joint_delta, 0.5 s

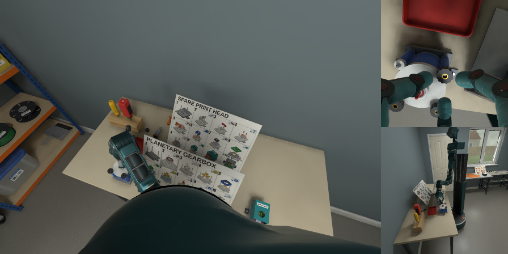R joints -22 14 98 11 -73 165, 483 184 126, 0 0 -100, -79 -62 0, 32, tips 0 -25 153, 21 12 152, -21 12 153. Torso joints 828. Base. Camera 100 -17 861, 55 -13 -82, -23 -97 0

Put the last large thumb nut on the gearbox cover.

R488519575539398455499t500501499i500499500m500500500 B500500500
